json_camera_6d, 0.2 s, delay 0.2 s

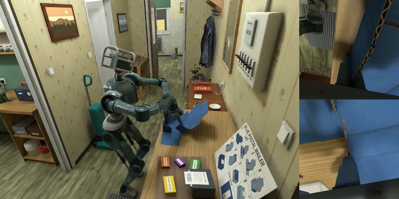R 243 185 1306, 44 84 32, 21 -45 87, 0. L 142 185 1497, -3 99 11, 97 6 -24, 3. Base. Camera 856, -7 -89 -44
{"right": {"position": [0.243, 0.185, 1.306], "rotation": [-0.871, 0.318, 0.375, 0.211, -0.448, 0.869], "gripper": 0.000}, "left": {"position": [0.142, 0.185, 1.497], "rotation": [0.240, -0.098, 0.966, 0.970, 0.055, -0.235], "gripper": 0.003}, "base": [0.000, 0.000, 0.000]}

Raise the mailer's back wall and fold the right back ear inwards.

{"right": {"position": [0.212, 0.202, 1.322], "rotation": [-0.861, 0.337, 0.381, 0.211, -0.443, 0.871], "gripper": 0.000}, "left": {"position": [0.144, 0.190, 1.500], "rotation": [0.224, -0.098, 0.970, 0.974, 0.048, -0.220], "gripper": 0.001}, "base": [0.000, 0.000, 0.000]}
